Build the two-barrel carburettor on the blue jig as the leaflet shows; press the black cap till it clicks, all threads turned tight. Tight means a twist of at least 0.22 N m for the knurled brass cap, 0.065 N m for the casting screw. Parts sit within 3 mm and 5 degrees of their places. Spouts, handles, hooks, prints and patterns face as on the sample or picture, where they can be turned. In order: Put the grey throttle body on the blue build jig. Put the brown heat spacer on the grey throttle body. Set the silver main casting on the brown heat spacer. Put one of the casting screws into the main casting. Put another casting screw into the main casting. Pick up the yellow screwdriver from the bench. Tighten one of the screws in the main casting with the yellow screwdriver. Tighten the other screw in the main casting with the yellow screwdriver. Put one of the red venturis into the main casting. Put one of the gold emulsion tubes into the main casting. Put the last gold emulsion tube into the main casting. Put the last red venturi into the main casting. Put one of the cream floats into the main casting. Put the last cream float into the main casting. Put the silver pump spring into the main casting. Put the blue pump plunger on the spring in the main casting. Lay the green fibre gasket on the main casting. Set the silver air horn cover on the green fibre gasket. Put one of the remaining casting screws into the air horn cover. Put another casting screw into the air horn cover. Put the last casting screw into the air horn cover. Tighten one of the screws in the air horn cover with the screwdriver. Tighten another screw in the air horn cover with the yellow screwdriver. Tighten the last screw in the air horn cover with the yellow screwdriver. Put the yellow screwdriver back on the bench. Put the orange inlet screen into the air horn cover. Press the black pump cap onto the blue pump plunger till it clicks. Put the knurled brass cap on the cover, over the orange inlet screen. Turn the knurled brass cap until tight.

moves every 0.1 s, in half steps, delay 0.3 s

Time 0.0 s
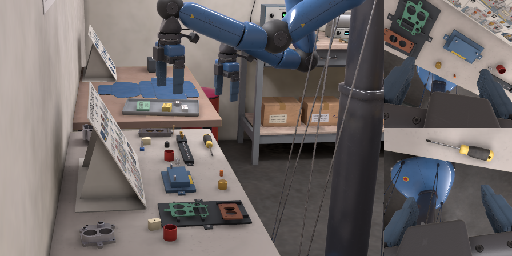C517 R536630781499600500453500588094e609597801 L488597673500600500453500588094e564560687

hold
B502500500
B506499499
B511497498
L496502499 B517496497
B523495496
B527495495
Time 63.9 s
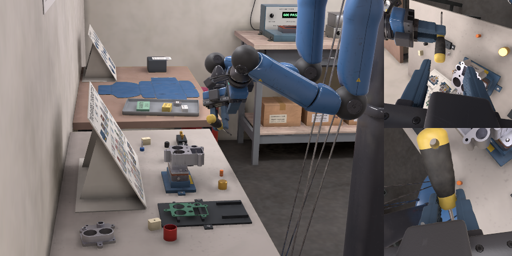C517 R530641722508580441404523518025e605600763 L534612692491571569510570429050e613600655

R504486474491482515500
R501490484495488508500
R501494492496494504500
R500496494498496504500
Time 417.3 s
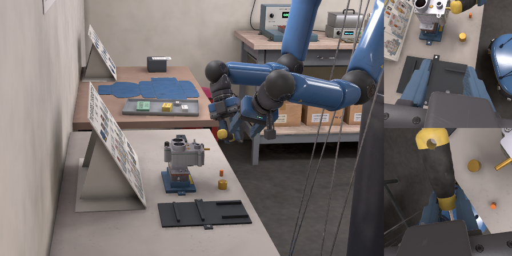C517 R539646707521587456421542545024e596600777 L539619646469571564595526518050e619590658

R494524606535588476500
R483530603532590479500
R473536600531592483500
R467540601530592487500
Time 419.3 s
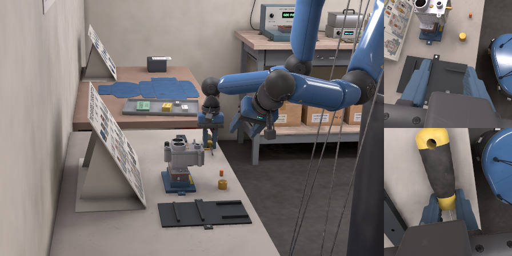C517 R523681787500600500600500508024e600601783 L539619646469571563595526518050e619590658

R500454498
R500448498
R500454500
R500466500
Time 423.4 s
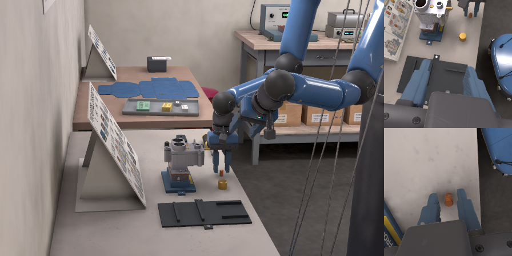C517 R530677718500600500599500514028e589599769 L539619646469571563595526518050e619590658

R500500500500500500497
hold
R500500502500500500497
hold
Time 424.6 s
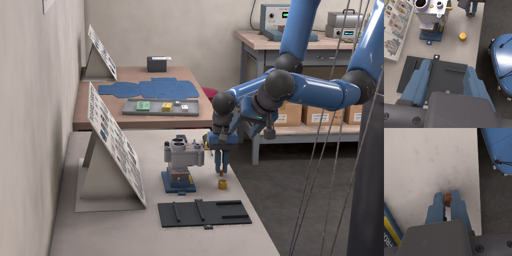C517 R530677718500600500599500514011e589598769 L539619646469571563595526518050e619590658

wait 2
R502488500
R500474500
R495442495
R492410492500502500500
R485390486
R479384478
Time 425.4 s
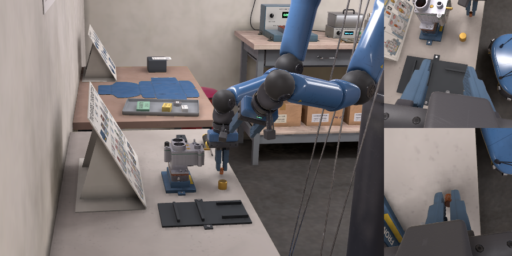C517 R530673718500600500599500514011e590599769 L539619646469571563595526518050e619590658

R468394470500502498500
R458414461
R448448452
R443480447 L500500500
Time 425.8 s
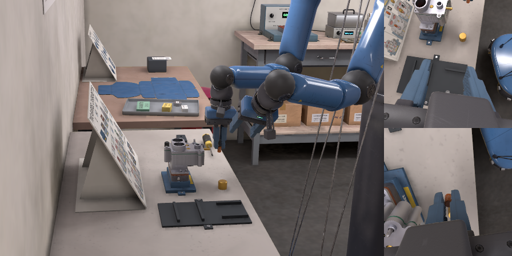C517 R526649714500600500599501513011e585597765 L539619646469571563595526518050e619590658

R451496455
R465498467
R479498478500502502500
R486498488
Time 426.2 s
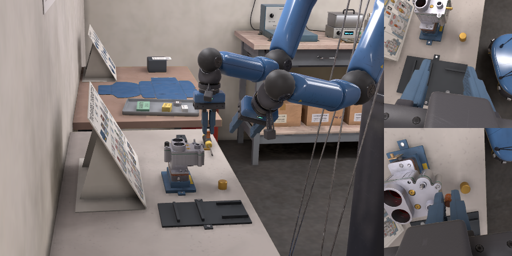C517 R515640704501600500599499512011e574591755 L539619646469571563595526518050e619590658

R493500494
R495498495
hold
hold
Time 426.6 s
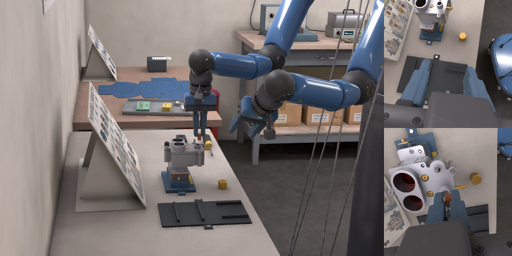C517 R510640700500600500599500511011e570588752 L539619646469571563595526518050e619590658

hold
R500500502
hold
hold
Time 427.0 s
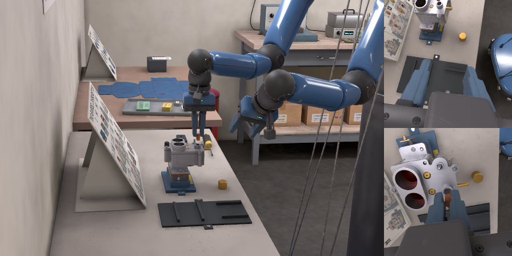C517 R510640699500600500599500511011e570588752 L539619646469571563595526518050e619590658

R500510500500498500500
R498522500
R498522500
R498516500
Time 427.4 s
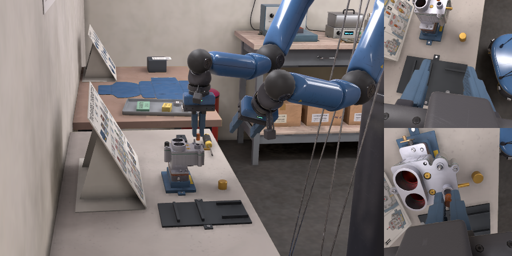C517 R510641699500600500599500512011e570588752 L539619646469571563595526518050e619590658

R500508500
hold
hold
hold
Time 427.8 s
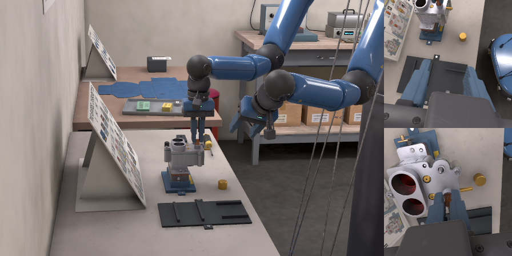C517 R509645699500600500599500512011e570588752 L539619646469571563595526518050e619590658

R500508500
R500516500
R500512500
hold
hold
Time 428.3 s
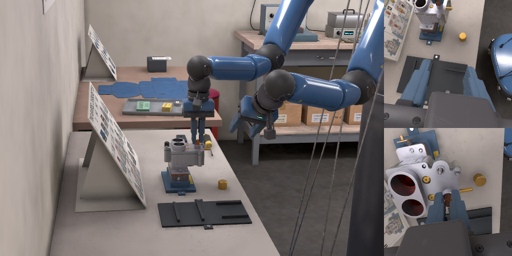C517 R509646699500600500599500512011e570588752 L539619646469571563595526518050e619590658

R501502502500500500507
hold
hold
hold
hold
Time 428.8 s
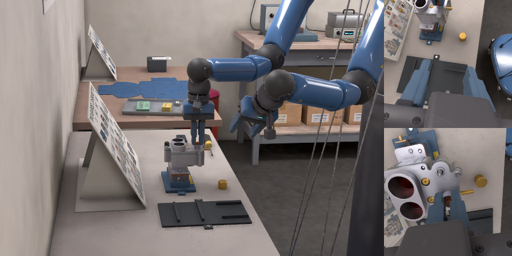C517 R509647699500600500599500512011e570588752 L539619646469571563595526518050e619590658

hold
R500492500
R500472500
R500464500
R500472500
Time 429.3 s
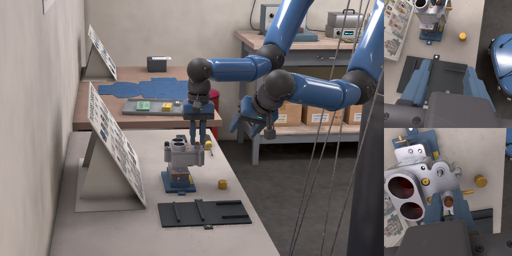C517 R509647699500600500599500512018e570588752 L539619646469571563595526518050e619590658

R500482500
R500488500
R500492500
hold
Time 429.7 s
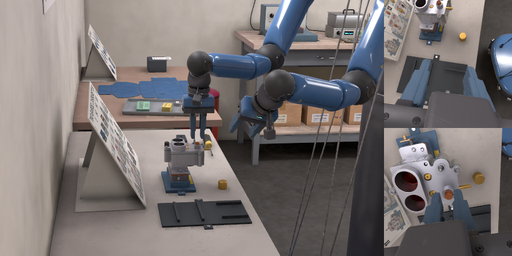C517 R509641699500600500599500512018e570588752 L539619646469571563595526518050e619590658

hold
hold
R502508525500500498516
R505516555
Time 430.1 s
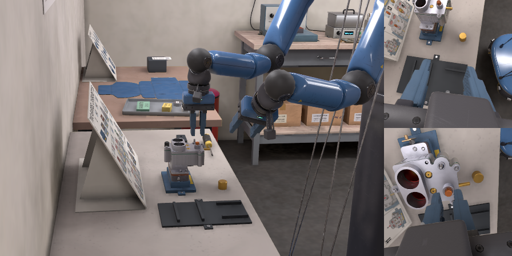C517 R509639699500600500599500512018e570588751 L539619646469571563595526518050e619590658

R508524584500500500500
R509528605
R511530614
R509530615
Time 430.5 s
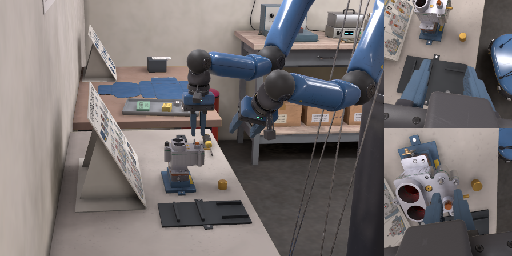C517 R510643710500600500599500512018e573592758 L539619646469571564595526518050e619590658

R503532614
R493534612
R477534610
R461532606500498500500
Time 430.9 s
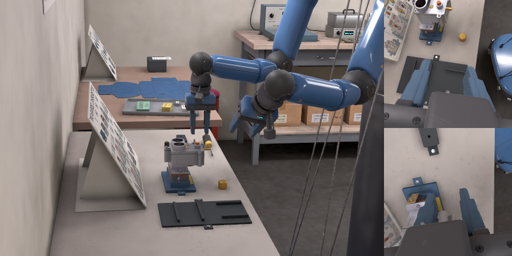C517 R512649735500600499599500512034e583597771 L539619646469571563595526518050e619590658

R448532601
R437532598
R431532594
R432530590
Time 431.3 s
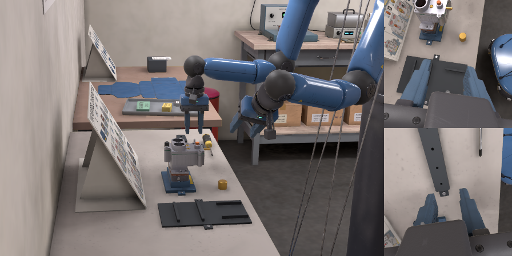C517 R504657759501600499599500513034e582598777 L539619646469571563595526518050e619590658

R439526582
R447522571
R460514552
R475508533
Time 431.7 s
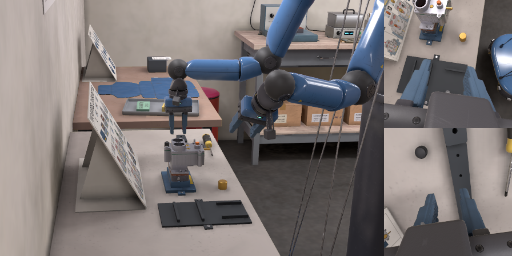C517 R490664778501600499599499513034e569593781 L539619646469571563595526518050e619590658

R485504519
R491502512
R494502507
R497502503
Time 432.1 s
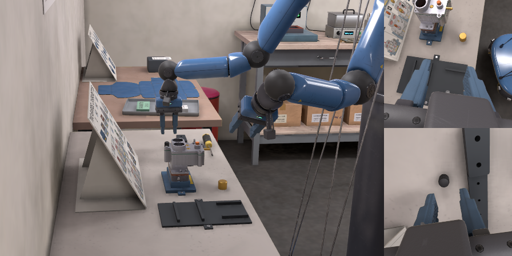C517 R484667787501600499599499513034e562590784 L539619646469571563595526518050e619590658

R498500501
hold
hold
R500528500
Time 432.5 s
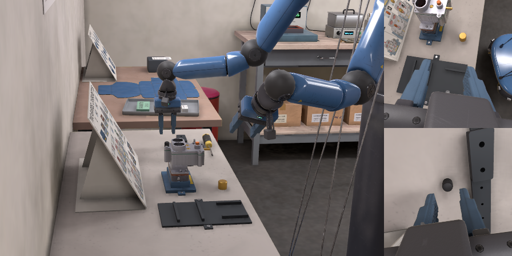C517 R483667788500600500599500513034e560589785 L539619646469571563595526518050e619590658

R500554500
R500556500502500500500
R500544500
R500524500
hold
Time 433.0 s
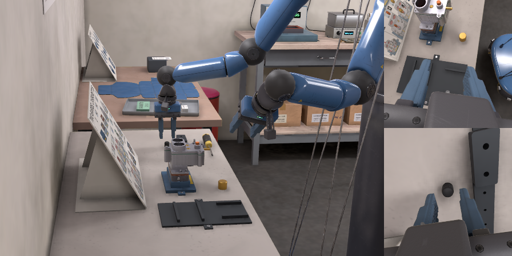C517 R483673788501600500599500513034e558588785 L539619646469571563595526518050e619590658

hold
R502498500500500500466
hold
R500502500
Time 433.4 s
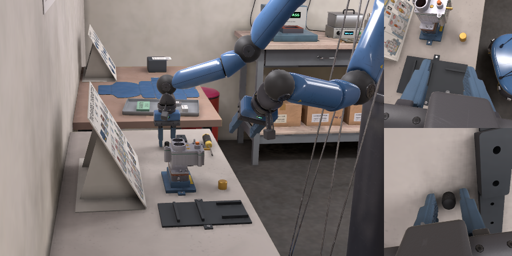C517 R483679788500600501599500513034e555586785 L539619646469571563595526518050e619590658

hold
hold
hold
hold
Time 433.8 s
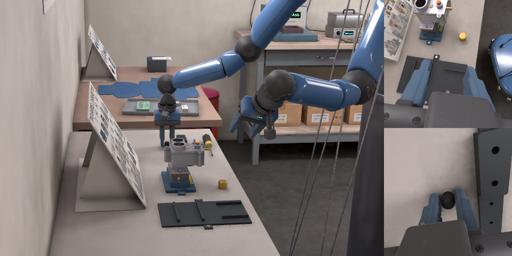C517 R483679788500600501599500513018e555586785 L539619646469571563595526518050e619590658

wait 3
R500490500
R501476496
R507456481
R514440458
R522436429
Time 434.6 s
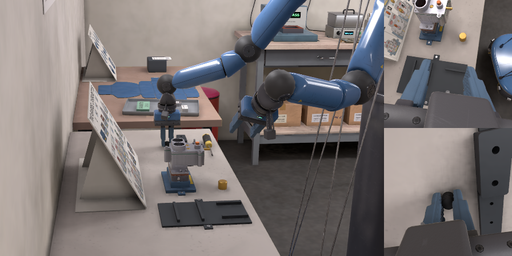C517 R483678788500600501599500513017e556587785 L539619646469571563595526518050e619590658

R529440406
R535448393
R533452391
R533454391
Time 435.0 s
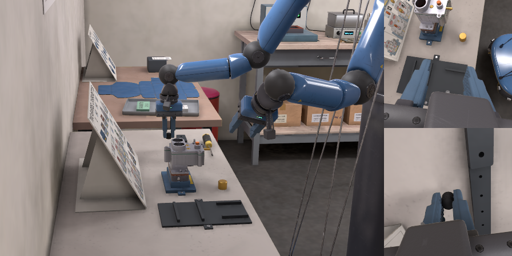C517 R486665777500600501599500513017e566592779 L539619646469571563595526518050e619590658

R536456389
R536454389
R533454391
R533454391498502500500
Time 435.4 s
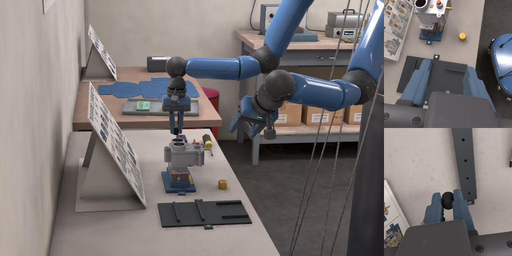C517 R493656756500600501599500513017e570594774 L539619646469571563595526518050e619590658

R533454393
R531462400
R526470412
R520484435
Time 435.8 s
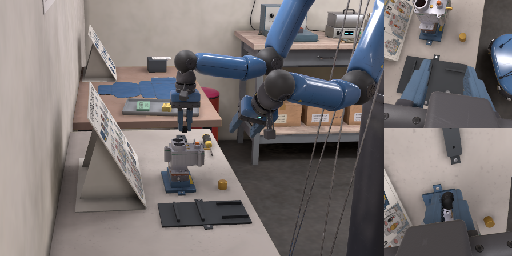C517 R501645729500600500599500512017e572593764 L539619646469571563595526518050e619590658

R513496456
R508506475
R505508489
R503508497
